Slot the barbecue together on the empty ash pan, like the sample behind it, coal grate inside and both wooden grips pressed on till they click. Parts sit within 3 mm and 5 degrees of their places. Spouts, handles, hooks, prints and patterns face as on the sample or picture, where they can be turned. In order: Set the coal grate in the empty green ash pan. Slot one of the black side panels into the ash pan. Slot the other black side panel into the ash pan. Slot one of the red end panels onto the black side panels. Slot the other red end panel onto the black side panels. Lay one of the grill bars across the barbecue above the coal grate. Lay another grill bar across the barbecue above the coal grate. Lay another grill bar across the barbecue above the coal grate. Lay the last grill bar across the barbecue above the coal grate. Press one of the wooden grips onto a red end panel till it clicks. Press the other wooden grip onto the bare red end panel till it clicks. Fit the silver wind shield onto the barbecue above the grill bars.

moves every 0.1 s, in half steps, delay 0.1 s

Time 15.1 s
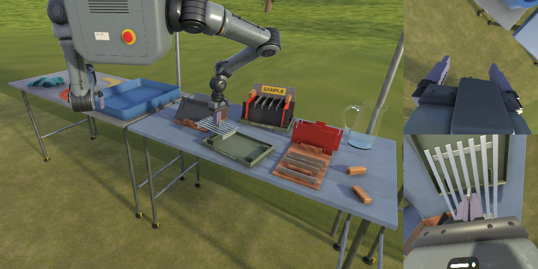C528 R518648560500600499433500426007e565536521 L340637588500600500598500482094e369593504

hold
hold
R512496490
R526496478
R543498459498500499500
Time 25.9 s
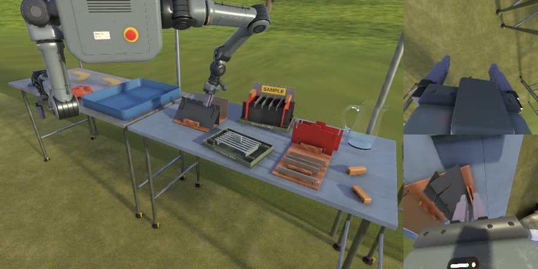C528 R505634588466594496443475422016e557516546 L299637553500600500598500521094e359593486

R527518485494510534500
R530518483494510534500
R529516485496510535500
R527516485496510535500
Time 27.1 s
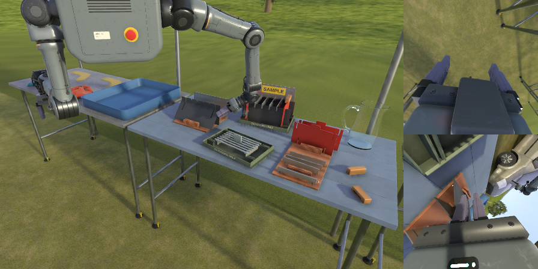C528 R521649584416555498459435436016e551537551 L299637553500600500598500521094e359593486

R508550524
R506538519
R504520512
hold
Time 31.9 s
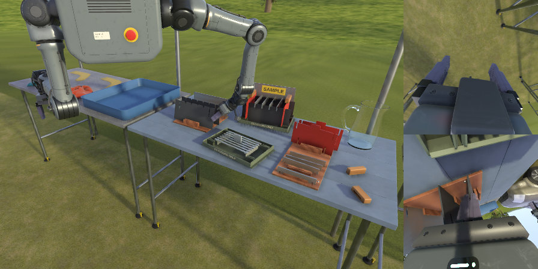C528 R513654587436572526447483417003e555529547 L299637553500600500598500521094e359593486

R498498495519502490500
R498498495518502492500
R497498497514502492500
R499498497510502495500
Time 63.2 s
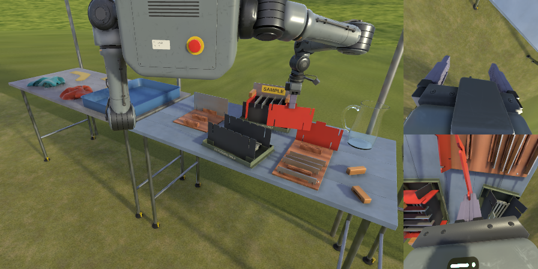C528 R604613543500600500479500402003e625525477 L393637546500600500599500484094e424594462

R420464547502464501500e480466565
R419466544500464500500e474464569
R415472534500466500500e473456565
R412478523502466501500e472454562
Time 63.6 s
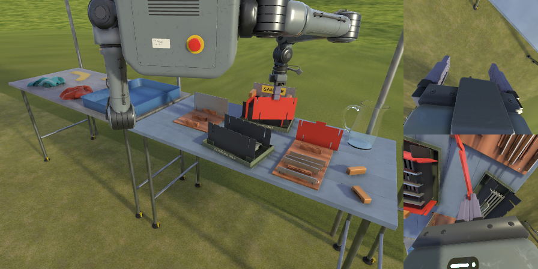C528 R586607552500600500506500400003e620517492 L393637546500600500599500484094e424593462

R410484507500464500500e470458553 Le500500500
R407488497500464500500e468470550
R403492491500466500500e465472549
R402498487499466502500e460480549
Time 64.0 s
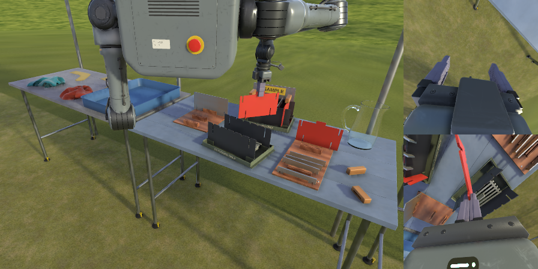C528 R565605552500600500532500405003e613509503 L393637546500600500599500484094e424594462

R400496492499464502500
R399496501500464500500
R399498507500464500500
R401496514499466502500
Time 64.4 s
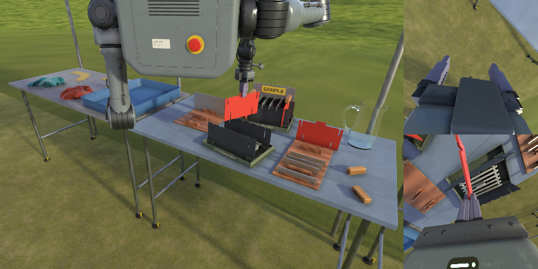C528 R540605551500600500560500420003e601509515 L393637546500600500599500484094e424593461

R404496517499466502500e428496554 Le500502500
R415498517502470501500e432492545
R442504512502480501500e453500529
R472508507500490500500
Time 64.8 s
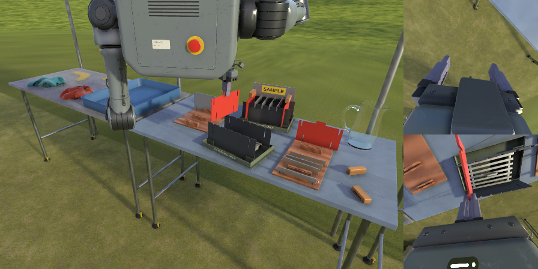C528 R525605554499600500573500432003e586509525 L393637546500600500599500484094e424593461

R492506504
hold
hold
hold
hold
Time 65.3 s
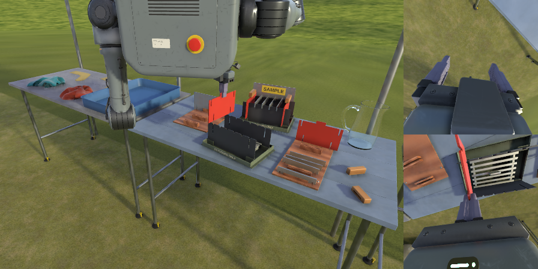C528 R524607554499600500574500433003e585509525 L393637546500600500599500484094e424593461

R500506500
R502516501501498498500
R502518501
R500516500
R500520500
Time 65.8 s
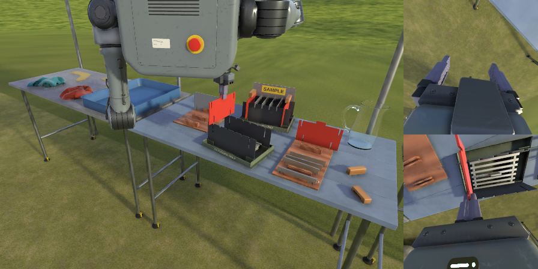C528 R524610554500600500575500433003e584512526 L393637546500600500599500484094e424593461

R500526500
R502532501
R502538501
R499538502
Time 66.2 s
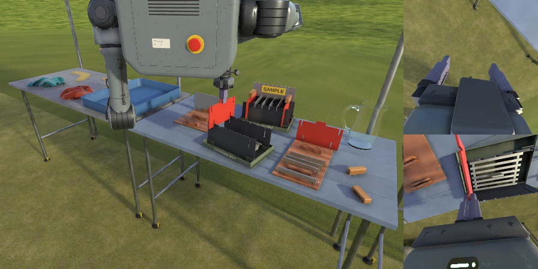C528 R524617554500600500575500434003e583516526 L393637546500600500599500484094e424593461

R499534502
R500526500
R501520498
R502518501
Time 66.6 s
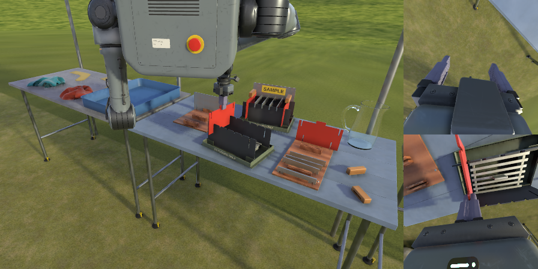C528 R524625554500600500575500433003e582521526 L393637546500600500599500484094e424593461

R501524503
R500532500
R500534500
R502526501
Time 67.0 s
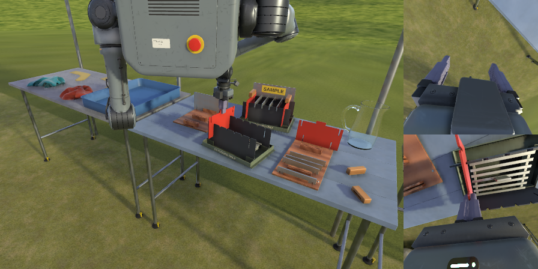C528 R524631555500600500575500433003e580525526 L393637546500600500599500484094e424593461

R502516501
R500506500
hold
hold
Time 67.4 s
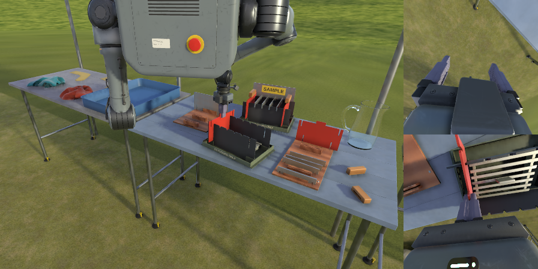C528 R524635554500600500575500433003e579526526 L393637546500600500599500484094e424593461

R502500501500500500512
hold
hold
hold
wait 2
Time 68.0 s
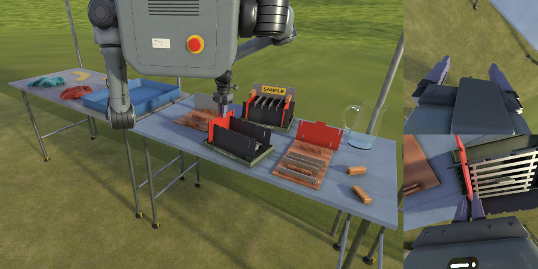C528 R524635555500600500575500433015e580526526 L394637546500600500599500484094e424593461

R498498499
R498484499
R500466500500500500521e507476503
R506442500e514458503
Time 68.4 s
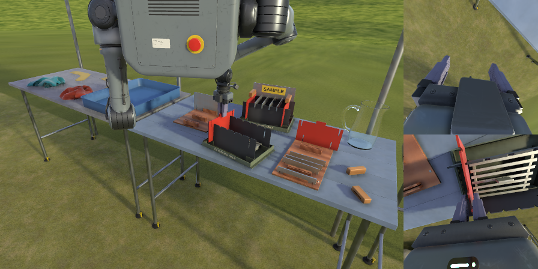C528 R524631555500600500575500433030e580524526 L393637546500600500599500484094e424593461

R516430497498504499500
R547452494500514500500
R580484487500526500500
R598500483500532500500
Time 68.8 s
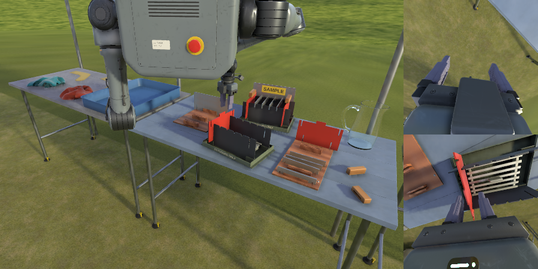C528 R537621553500600500565500424036e591517522 L394637546500600500599500484094e424594462

R600502484500532500500
R602502485500532500500
R603500483500530500500e562490444
R603500483498530499500
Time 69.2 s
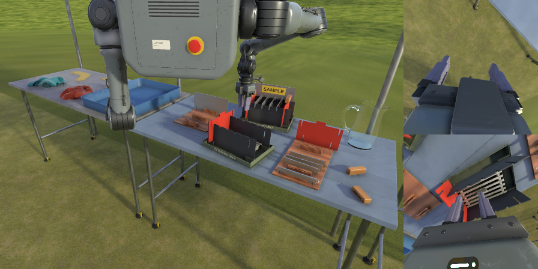C528 R557621550500600500548500412036e606516510 L393637546500600500599500484094e424594462

R600500484500532500500
R600502484500532500500
R600500484500530500500
R602500485500530500500
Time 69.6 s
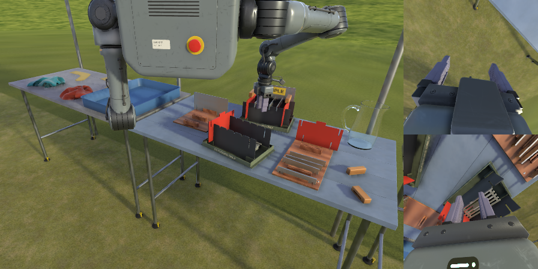C528 R579621547500600500525500403036e617515496 L393637546500600500599500484094e424594462

R602500485500532500500e530492449
R602500485500532500500
R600500484500530500500
R601502482500530500500
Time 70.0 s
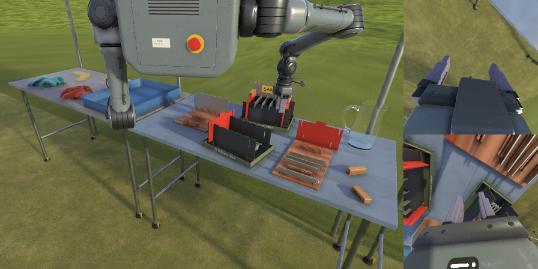C528 R604622543500600500499500400036e624514484 L393637546500600500599500484094e424593462

R602500485500532500500
R601498487501532498500
R599500486501530498500
R600500484500530500500
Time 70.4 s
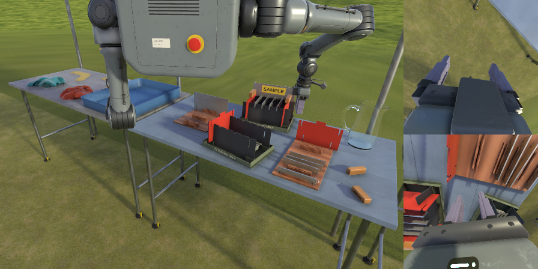C528 R624622540500600500478500402036e627515477 L393637546500600500599500484094e424593461

R600500484500532500500
R602500485500532500500e501500496
R599500486500530500500e498500506
R588498488501528498500e497504507
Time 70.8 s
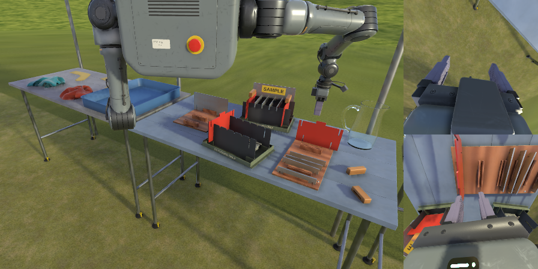C528 R646622537499600500455500411036e627515476 L394637546500600500599500484094e424594462

R573504489501526498500e495504513
R548518492500516500500e493514519
R525524497
R510518497
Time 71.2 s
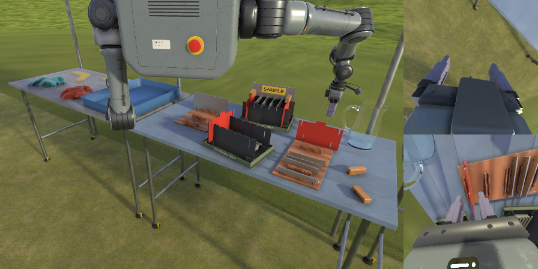C528 R657625535499600500445500417036e626518479 L393637546500600500599500484094e424594462

R502506501
R499500502501500498500
hold
hold
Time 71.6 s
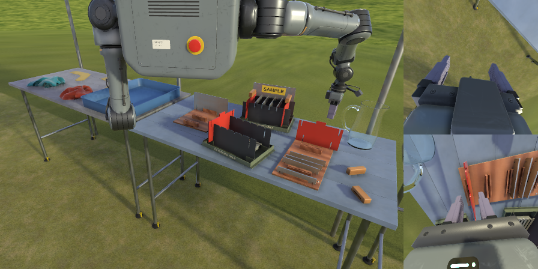C528 R657625535500600500445500417036e625518479 L393637546500600500599500484094e424594462

R493506508
R484514515
R474522522498500499500
R469530525498502499500
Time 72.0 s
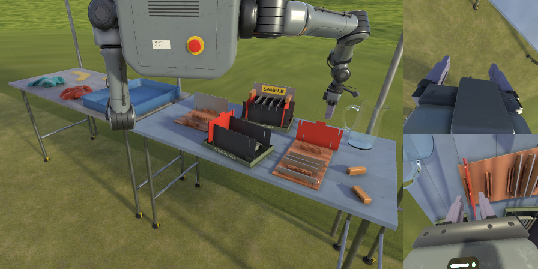C528 R654628538500600500444500417036e624520482 L394637546500600500599500484094e424594462

R475536521
R487540512
R496540505
R497536501500500500464
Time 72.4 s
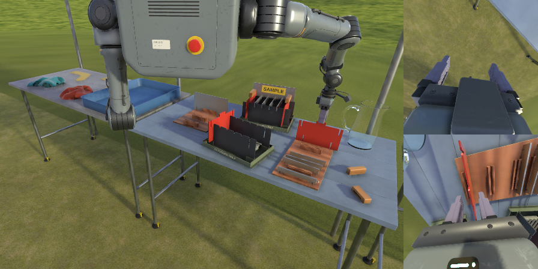C528 R651638541500600500444500417036e621525487 L393637546500600500599500484094e424594462

R498528499
R500520500
R503512499
R500504500
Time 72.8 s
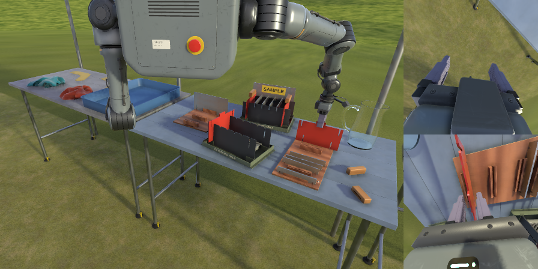C528 R651641541500600499444500417006e619528489 L393637546500600500599500484094e424594462

hold
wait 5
R499498502
hold
hold
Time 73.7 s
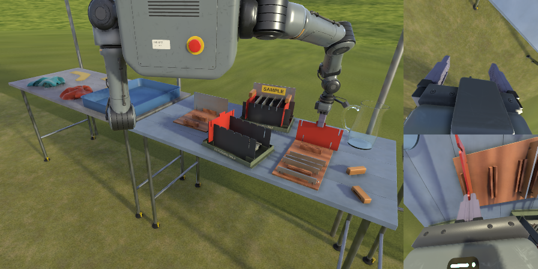C528 R650641541500600499444500417003e619528489 L393637546500600500599500484094e424594462

hold
R500482500
R498464499500498500500
R490446498500492500500
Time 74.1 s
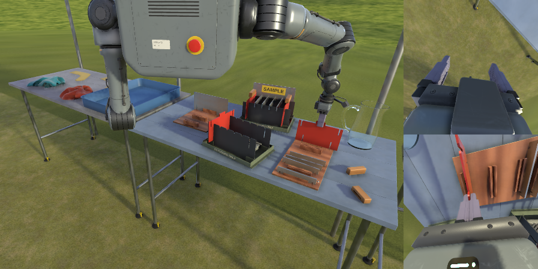C528 R650639541500600499444500417003e621526488 L393637546500600500599500484094e424594462

R472434494500486500500
R453434489500476500500
R440440484499468502500e522454453
R433446485501466503500
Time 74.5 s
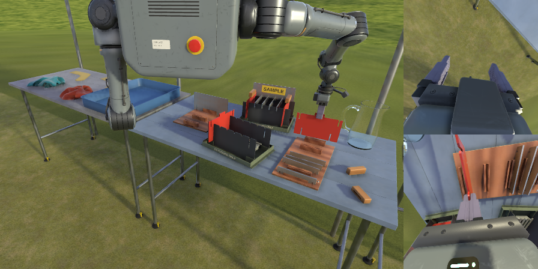C528 R641625539501600499459500409003e626516478 L393637546500600500599500484094e424594462

R429448490501464503500
R427452496499464502500
R426454502500466500500
R426456510500466500500
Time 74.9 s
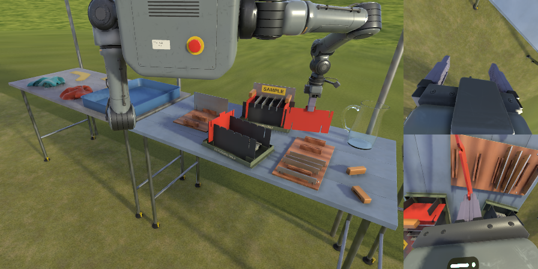C528 R627616537500600500482500402003e628512472 L393637546500600500599500484094e424594462

R424460514499464502500
R423464512499464502500
R426470502500466500500e496486511
R430476488500466500500e498488506
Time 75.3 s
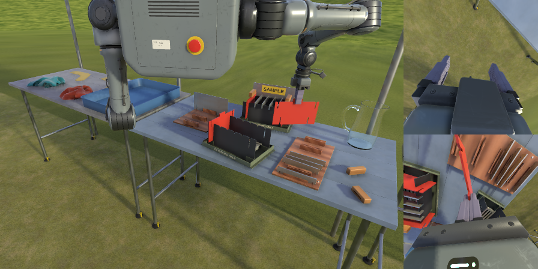C528 R608607539501600500512500401003e627509475 L393637546500600500599500484094e424594462

R431482474499464502500e501492496
R433488458499464502500e503498486
R434494447500466500500e507498481
R434496447500466500500e502500490
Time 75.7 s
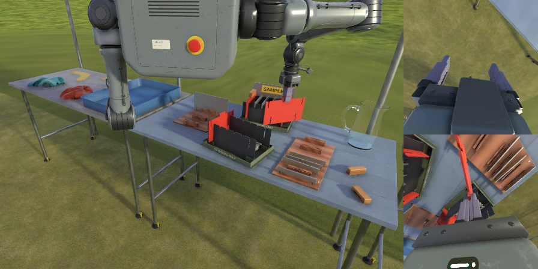C528 R593605530501600500539500408003e628508473 L393637546500600500599500484094e424594462

R430496452499464502500
R425498461499464502500
R421498466499466502500
R421498472499468502500
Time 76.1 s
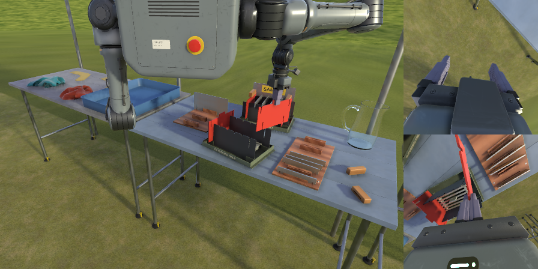C528 R579605522500600500560500420003e627509476 L393637546500600500599500484094e424594462

R427498479500470500500e480498554
R449504487500478500500e484498543
R474510495500488500500e491502524
R493508497
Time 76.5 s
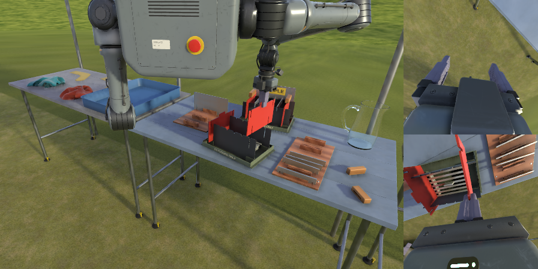C528 R565606518500600500574500433003e624509485 L393637546500600500599500484094e424594462

hold
hold
hold
hold
R502506501
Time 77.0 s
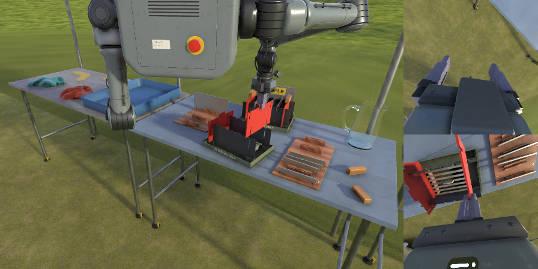C528 R565607517500600500574500433003e624509485 L393637546500600500599500484094e424594462

R504514501
R502516501
R502514501
R500520500
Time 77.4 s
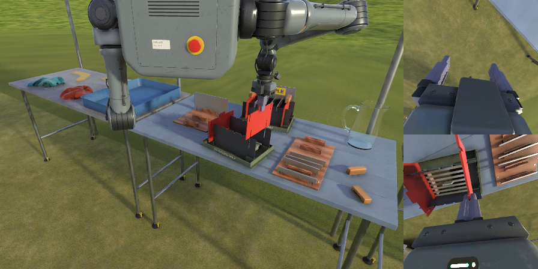C528 R566611518500600500574500433003e623511485 L393637546500600500599500484094e424594462

R500528500
R500534500
R500536500
R500536500
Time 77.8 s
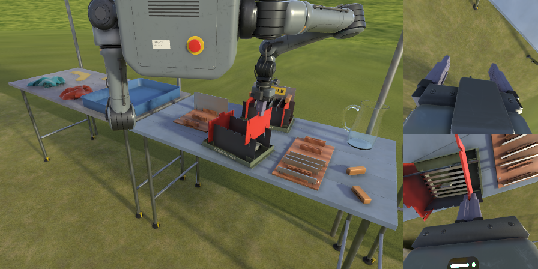C528 R565618518500600500574500433003e623515487 L393637546500600500599500484094e424594462

R500534500
R500524500
R502518501
R502520501e495502509
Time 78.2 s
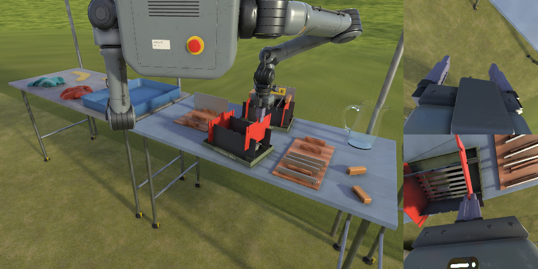C528 R565625518500600500574500433003e622518488 L393637546500600500599500484094e424594462

R500526500e495508509
R500532500e495514507
R500532500
R501524503
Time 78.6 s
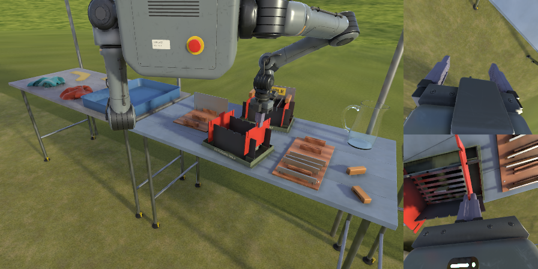C528 R565632518500600500574500433003e620521490 L393637546500600500599500484094e424593462

R500516500
R500506500
hold
hold
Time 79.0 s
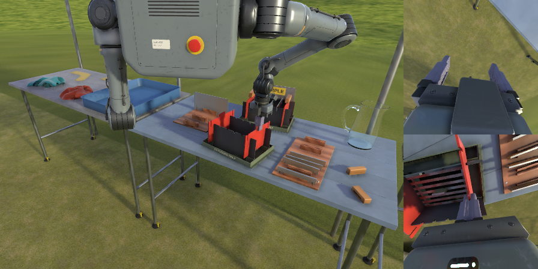C528 R565635518500600500574500433003e620523490 L393637546500600500599500484094e424593462

hold
R500500500500500500512
hold
hold
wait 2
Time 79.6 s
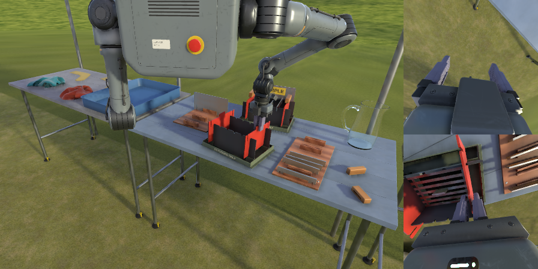C528 R565635518500600500574500433015e620523490 L393637546500600500599500484094e424593462

hold
R500490500
R500472500
R510458497500506500515
R526450493500514500500
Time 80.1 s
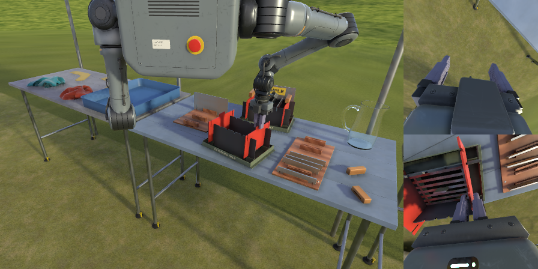C528 R566629517500600500573500432015e621520488 L393637546500600500599500484094e424593462

R544454485500522500500
R563470479500530500500
R573484476500536500500
R576490475499538502500
